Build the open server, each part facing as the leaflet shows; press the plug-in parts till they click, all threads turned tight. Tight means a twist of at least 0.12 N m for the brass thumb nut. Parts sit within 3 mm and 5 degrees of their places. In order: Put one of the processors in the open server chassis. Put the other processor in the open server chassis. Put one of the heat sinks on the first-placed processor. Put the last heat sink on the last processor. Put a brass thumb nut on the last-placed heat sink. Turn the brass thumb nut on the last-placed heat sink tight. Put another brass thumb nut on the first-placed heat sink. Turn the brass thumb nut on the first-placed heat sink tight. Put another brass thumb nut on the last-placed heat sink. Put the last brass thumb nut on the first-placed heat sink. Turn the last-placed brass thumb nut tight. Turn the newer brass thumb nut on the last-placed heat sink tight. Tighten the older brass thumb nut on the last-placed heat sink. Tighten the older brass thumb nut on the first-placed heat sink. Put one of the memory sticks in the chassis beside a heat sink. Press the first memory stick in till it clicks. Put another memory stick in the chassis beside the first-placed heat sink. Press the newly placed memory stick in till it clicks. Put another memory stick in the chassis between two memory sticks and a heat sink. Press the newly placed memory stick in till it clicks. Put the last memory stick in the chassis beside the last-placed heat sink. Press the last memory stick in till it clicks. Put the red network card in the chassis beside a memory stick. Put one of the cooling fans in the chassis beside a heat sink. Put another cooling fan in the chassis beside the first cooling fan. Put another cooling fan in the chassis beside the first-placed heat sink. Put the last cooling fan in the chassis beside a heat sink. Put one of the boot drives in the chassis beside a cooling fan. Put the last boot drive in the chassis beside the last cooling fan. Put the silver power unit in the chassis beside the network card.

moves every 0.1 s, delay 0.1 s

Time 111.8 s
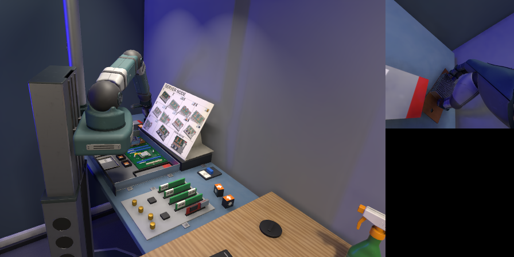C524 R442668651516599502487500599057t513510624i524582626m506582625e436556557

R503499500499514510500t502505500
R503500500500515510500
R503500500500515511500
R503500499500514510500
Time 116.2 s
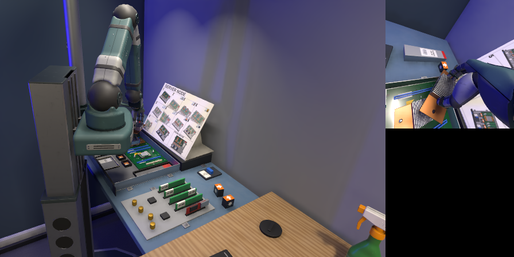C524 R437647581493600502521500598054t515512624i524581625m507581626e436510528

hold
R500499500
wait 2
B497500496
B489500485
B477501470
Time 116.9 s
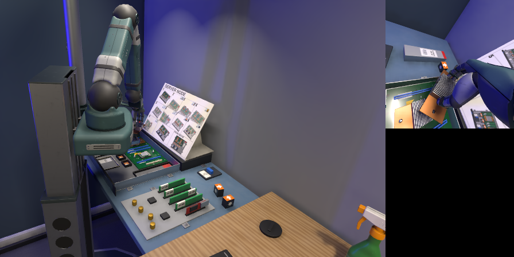C524 R437647581493600502522500598054t515512624i524581625m507581626e435510528

R499498499500501500500 B465501455
B455502445
R500499499 B449503435
B445504429
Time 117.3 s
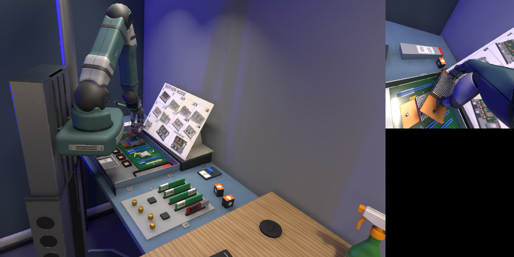C524 R437647575493600503536500593054t515512624i524581625m507581626e426510521

R501499500 B444504429
B446503433
B451503439
B459502447
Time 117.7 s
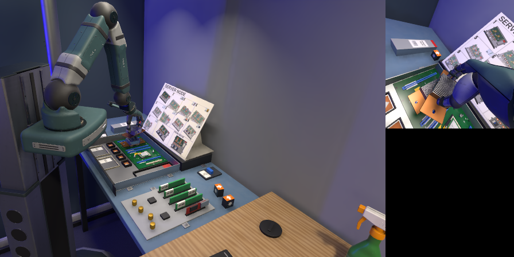C524 R435647565494600504555500584054t515512624i524581625m507581626e414510515

B469501460
B481501476
R500499500
R500499500
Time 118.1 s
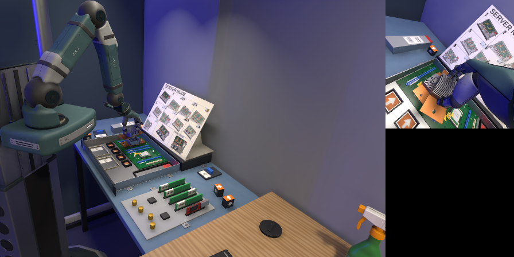C524 R433647561494600505563500577054t515512624i524581625m507581626e408510514

hold
hold
hold
hold
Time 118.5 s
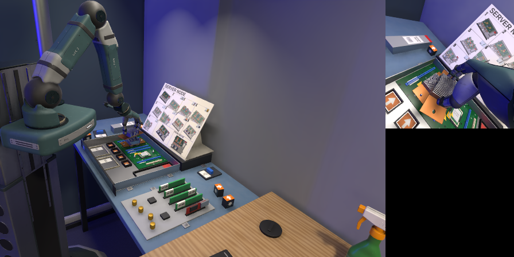C524 R433647561494600505563500578054t515512624i524581625m507581626e408510514

hold
R508504494500503500500
R517510487500506500500
R525515481500508500500
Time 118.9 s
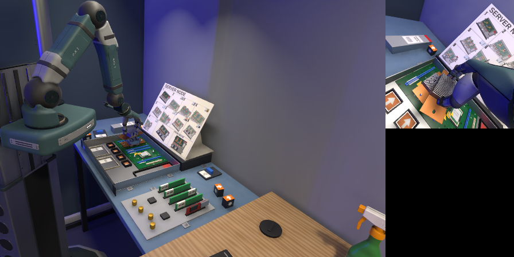C524 R436649558494600505566500575054t515512624i524581625m507581626e411511514

R529517477499509500500
R531518475499510500500
R531518475499510500500
R526516477500509500500
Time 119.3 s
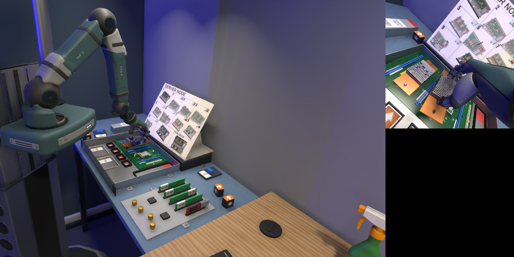C524 R447656549494600505575501566054t515512624i524581625m507581626e422518513

R520512481500507500500
R512506489500504500500
hold
hold
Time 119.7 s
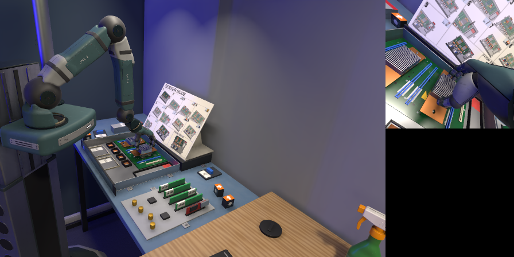C524 R454661543494600505581501559054t515512624i524581625m507581626e427521512

hold
hold
R500499499
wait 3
R500499499501502501500
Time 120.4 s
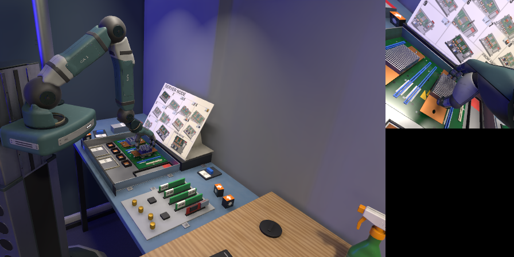C524 R454661543494600505581501559054t515512624i524581625m507581626e427521512

R501500499502504501500
R501500499502503501500
R500501500
R500504500
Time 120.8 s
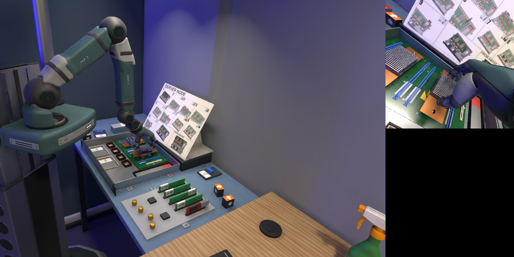C524 R454661543493599508583501556054t515512624i524581625m507581626e428521512

R500507500
R500506500
hold
hold
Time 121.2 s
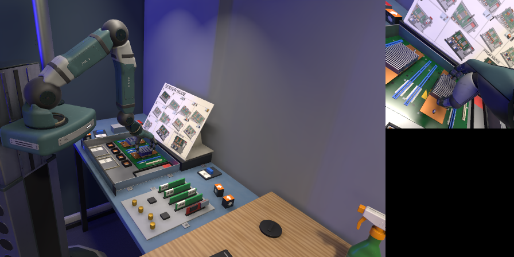C524 R454664543493599508583501556054t515512624i524580625m507581625e429524513

Rt502526495i499487498m499486497
R500500500t501509499i500495499m500495499
Rt500499500i500501500m500501500
Rt500497500i500503500m500503500
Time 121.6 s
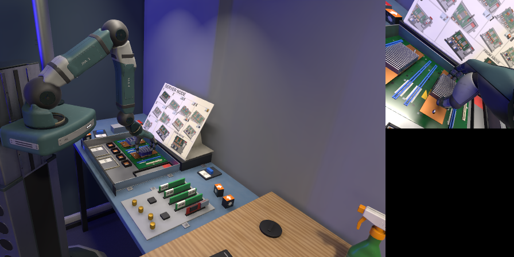C524 R454664543494599508583501556056t515510624i524581625m507582625e429524513

Rt500496500i500505500m500505500
Rt500492500i500509500m500509500
Rt500495500i500505500m500505500
Rt500498500
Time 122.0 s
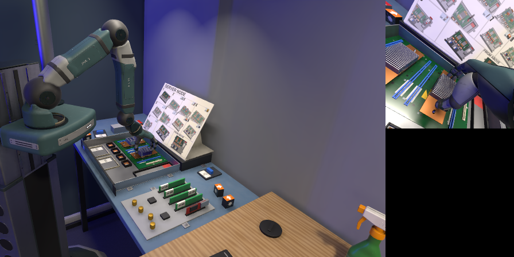C524 R454664543493599508583501556071t515503624i524589625m507590626e429524513

R500499500t500501500
R500493500
R500487499t500501500
R500484499
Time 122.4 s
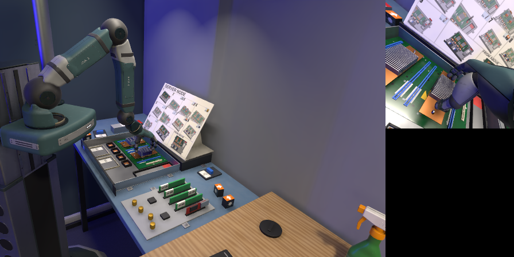C524 R454660543493599508583501556070t515504624i524589625m507590625e427521512

R500484500
R499490500
hold
R500500500
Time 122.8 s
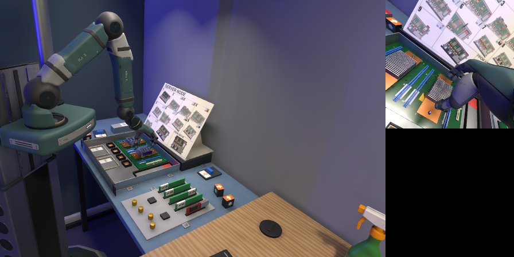C524 R454657543493599508583501556070t515504624i524589625m507590625e425517510

hold
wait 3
R496500495
R492500491
R490499489
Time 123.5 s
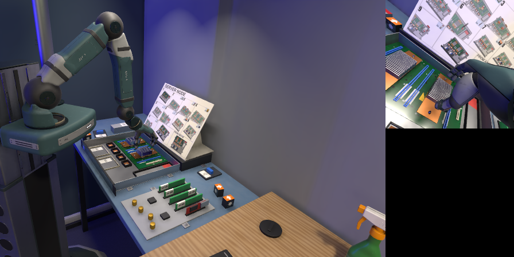C524 R453657542493599508583501556070t515504624i524589625m507590625e425517509

R491499490
R494500494
hold
hold
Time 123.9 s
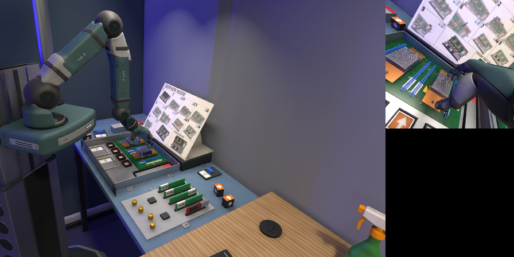C524 R450656539494600508583501556070t515504624i524589625m507590625e425517509

hold
Ri500501500m500498500
Rt500496501i498505501m499487497
Rt500490500i495511500m498466481
Rt500486499i493514499m499461463
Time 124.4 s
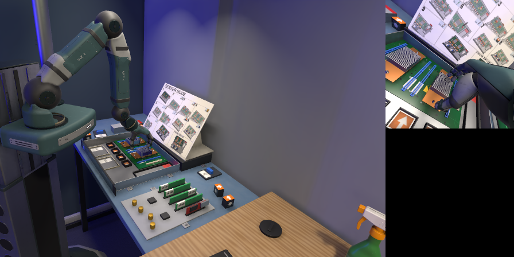C524 R450656539493600508583501556068t515497625i520598626m505563613e425517509

Rt500488498i494510498m501471460
Rm501488473
hold
Rm500499494
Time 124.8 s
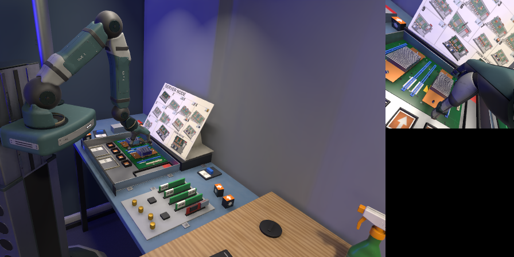C524 R450656539493600508583501556071t515488623i516605624m506543579e425517509

Rm500500495
B496500496
B485500484
B470501470
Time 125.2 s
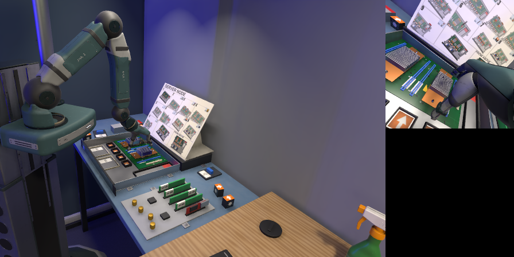C524 R450657536493599508585501553072t515488623i516605624m506543574e423517508

R498499499 B456501461
B447501455
R499500500500501500500 B444501448
R501500499 B446501447
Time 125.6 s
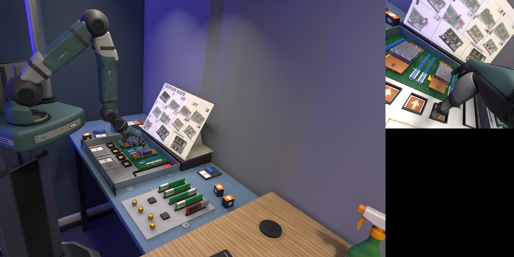C524 R438656529495599509592501539072t515488623i516605624m506543574e408517505

R501500499500500500500 B453501453
B465500465
B480499481
R502501500
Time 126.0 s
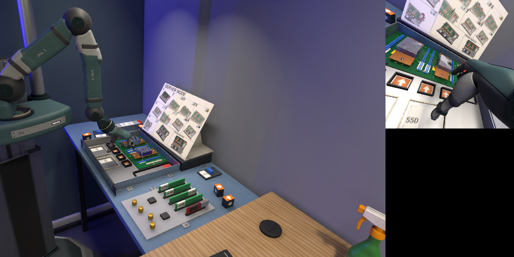C524 R429656526496600509596501529072t515488623i516605624m506543574e397517505

hold
hold
hold
hold
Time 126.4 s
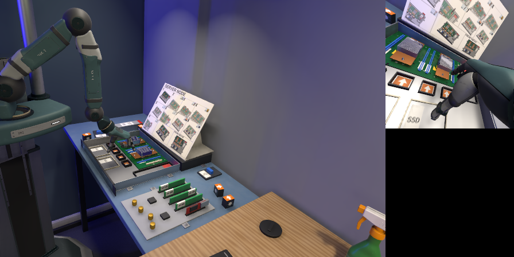C524 R429657526496599509596501529072t515488623i516605624m506543574e397517505

hold
R500500500
hold
hold
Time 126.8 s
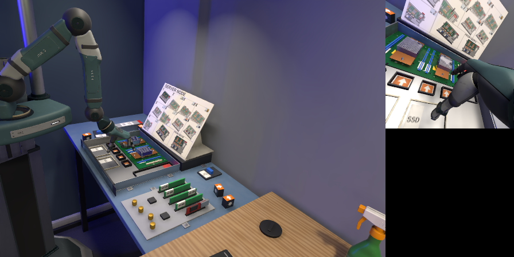C524 R429657526496599509596501529072t515488623i516605624m506543574e397517505

R504493492499500499500t500510501i499490501 B500500500
R509487482497501498500t500512501i499489501
R515489470496502496500t500514501i500486501
R520496460494502495500t500512500i500487500
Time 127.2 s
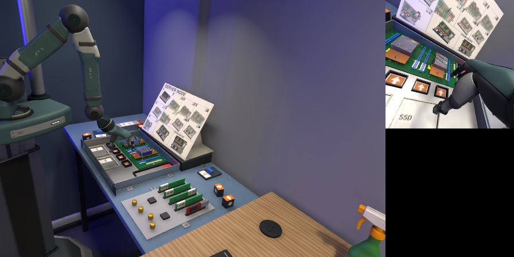C524 R434653516500600505596499527050t515502624i515591625m506543574e396514500

R521500455493502495500t500513500i500487500
R520500453492503495500t500512500i500489500
R519499451492503496500t500511500i500488500
R518500451491502496500t500510500i500488500
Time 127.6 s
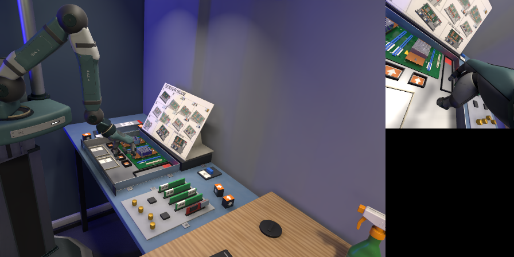C524 R441653499505600495597496524030t515515624i515577625m506543574e399514489

R518500451491502496500t500509500i500495500
R518500451491502496500t500508500i500495500
R519500451490501497500t501505499i501491498
R520500451490501498500t500502500i500497500
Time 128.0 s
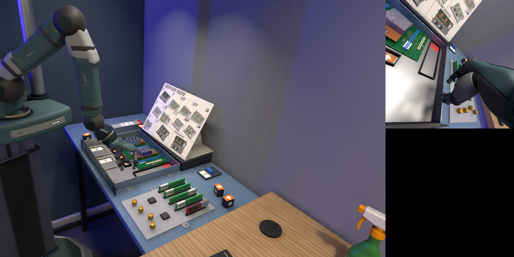C524 R449653478510598481597494523016t515525624i516568625m506543574e401515478

R520500452490501498500t500508498i500492498
R519501452490500498500t501518495i502484495m500500497
R518507454490500498500t500503500i500497500m500501500
R517513458491500499500t500493502i499509502
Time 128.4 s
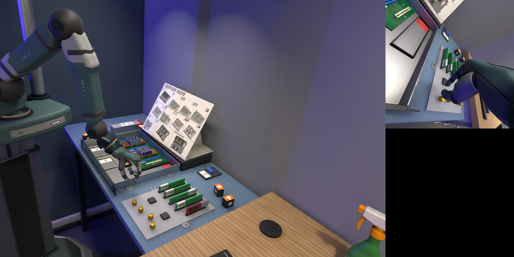C524 R457655456512593466597496523002t516534622i516558623m506544573e403519468

R512521470494500499500m500500502
R506525484496500499500
R502518494
hold
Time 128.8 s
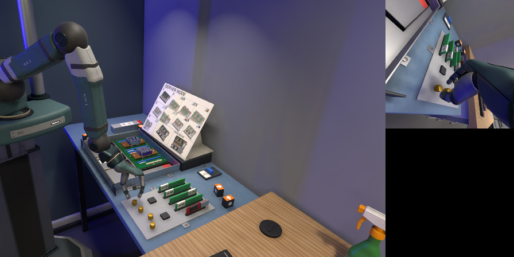C524 R460663449513592462597496524014t516526624i515567625m506543574e409527463

R499500499500500500500
hold
hold
hold
hold
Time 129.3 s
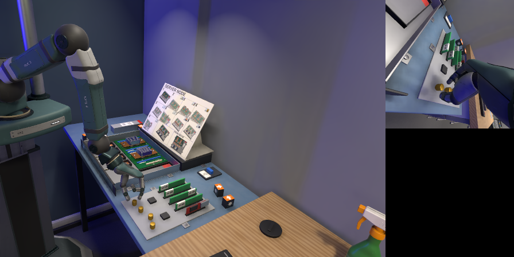C524 R460663449513592462597497524015t516526624i515568625m506543574e409528462

R501501501
R502502501
R502502501
R501503500
R500508500
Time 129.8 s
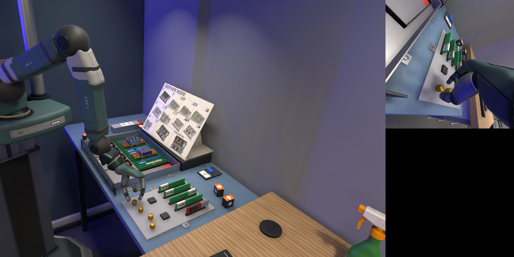C524 R460663449513592462597496524015t516526624i515568625m506543574e410529463

R500512500
R500509500
hold
hold
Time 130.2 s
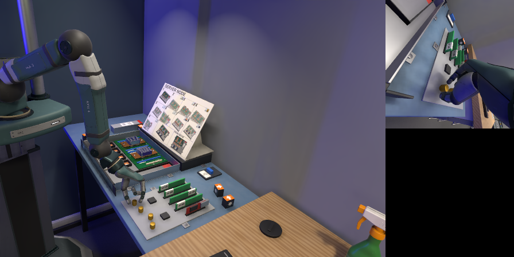C524 R461667449513592462597496524015t516526624i515568625m506543574e412532462

R500500500
Rt500505500i500497500
hold
Rt500505500i500497500
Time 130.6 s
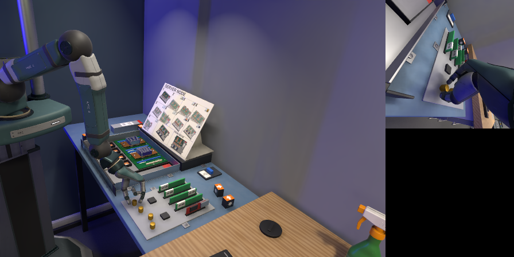C524 R461667449513592462597496524010t516529624i516566625m506543574e412532462

Rt500504500i500497500
Rt500504500i500497500
Rt500504500i500497500
Rt499500500i500499500
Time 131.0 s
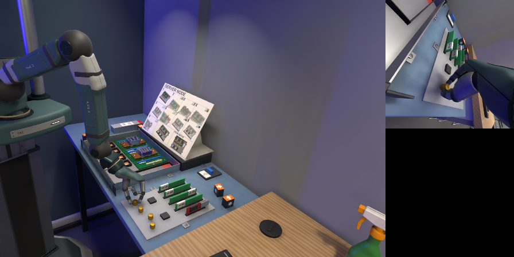C524 R461667449513592462597496524005t516533625i516563625m506543574e412532462

Rt500504499i500496499
Rt501509497i501492497m500500497
Rt501513495i501488496
Rt501512496m500500497
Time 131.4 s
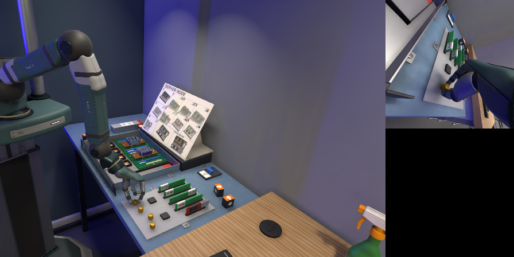C524 R461667449513592462597496524003t516534624i515562625m506543572e412532462

R500498500i502489497m500500497
R499493501m500500497
R498482504500499500500m500500497
R497472510500497500500
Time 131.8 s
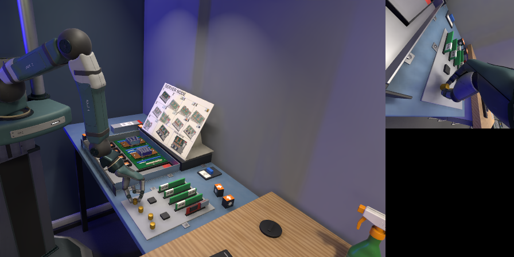C524 R460663450513592462597496524003t516534624i516562625m506544568e410528463

R494473525500494500500m500500497
R491481541500491500500
R490490550500488500500m500500497
R490497553500487500500
